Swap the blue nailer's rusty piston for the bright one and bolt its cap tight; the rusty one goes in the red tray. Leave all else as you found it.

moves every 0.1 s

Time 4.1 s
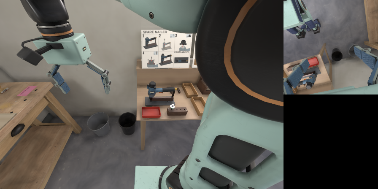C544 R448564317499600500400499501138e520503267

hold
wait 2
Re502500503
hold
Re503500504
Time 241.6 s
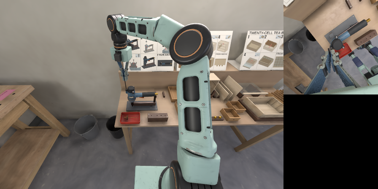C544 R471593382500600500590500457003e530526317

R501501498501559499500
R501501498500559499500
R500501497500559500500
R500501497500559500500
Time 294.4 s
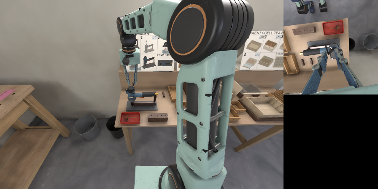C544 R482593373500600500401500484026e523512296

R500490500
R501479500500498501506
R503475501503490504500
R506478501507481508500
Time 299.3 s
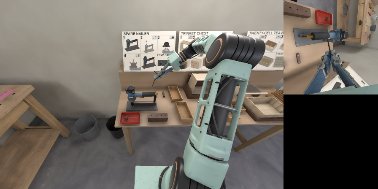C544 R525601397428569495432428484003e557530317

R533527528464537497500
R529533524463538497500
R523538520464538497500
R516545514464538497500
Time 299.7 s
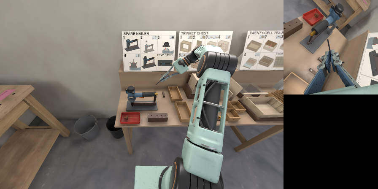C544 R538615407429570497442443558003e560546328

R510552510464538498500
R506556507465538498500
R505556505467536498500
R503549503477525499500
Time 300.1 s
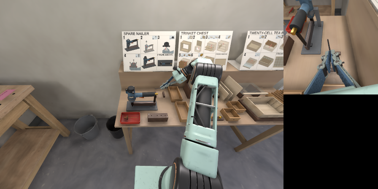C544 R541639410429570499486488598003e560559335

R502542502487514499500
R501530501495506499500
R500518500
R500508500
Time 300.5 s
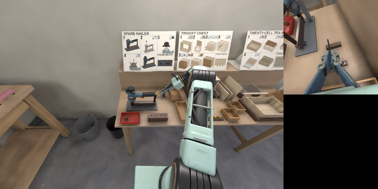C544 R542652411429571500499500600003e561566337

hold
hold
hold
R500501500
R500504499
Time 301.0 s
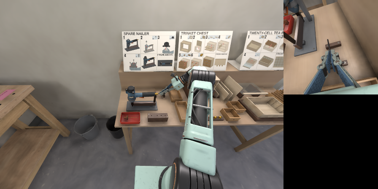C544 R542653411430571500499500600003e561566337

R500505499
R500505500500500501500
R500506500
R500506500
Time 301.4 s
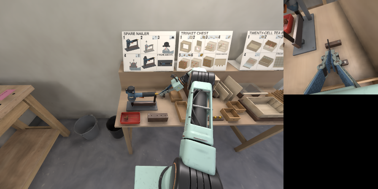C544 R542656411429570499499500600003e561568338

R500506500
R500505500
R500500500
hold
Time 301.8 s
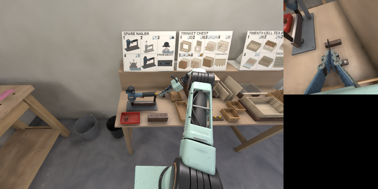C544 R542657411429570500499499600003e562569338

hold
hold
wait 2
R500500500500500500520
hold
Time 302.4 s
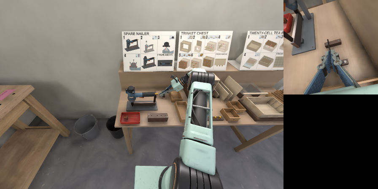C544 R542657411429570500499500600007e561569338

hold
hold
hold
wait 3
R504496500
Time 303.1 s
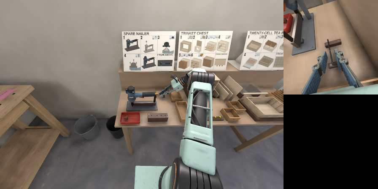C544 R542657411429570500499500600026e561569338

R510490500500500500524
R516479500
R517469500
R515458500
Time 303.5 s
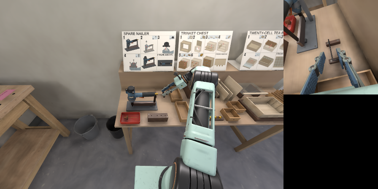C544 R547648411429570500499500600046e564566336

R510451501
R508449500
R507453500
R505465500
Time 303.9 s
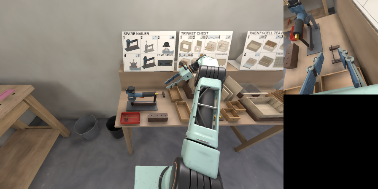C544 R551627411429571500499499600050e565559333

R503478500
R501490500
hold
hold
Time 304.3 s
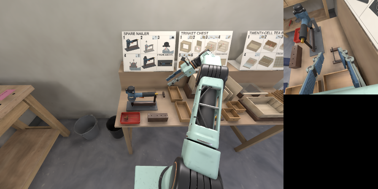C544 R552621411429570500499499600050e565558332

hold
hold
hold
hold
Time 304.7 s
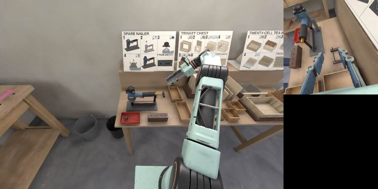C544 R552621411429570500499500600050e565558332

hold
hold
hold
hold
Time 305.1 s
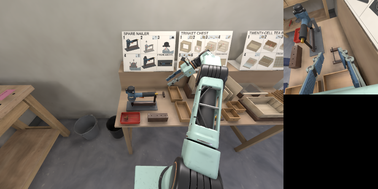C544 R552621411429570500499500600050e565558332

done
